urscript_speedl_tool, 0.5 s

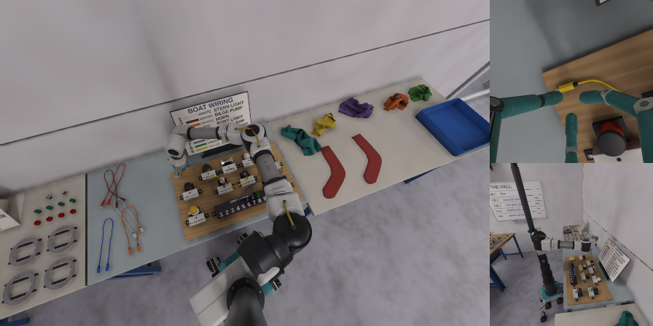R -377 1027 484, -24 97 3, 82 22 -53, 24, tips 0 -19 200, 16 9 200, -15 9 199. Base. Camera 1105, 0 89 46, 100 0 0

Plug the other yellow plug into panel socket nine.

speedl(in_tool([0.022, 0.009, 0.001, 0.17, -0.17, -0.66]), a=5)
rq_move(220)
set_thumb([0.000, 0.000, 0.000])
set_index([0.000, 0.000, 0.000])
set_middle([0.000, 0.000, 0.000])
set_base([0.000, 0.000, 0.000])
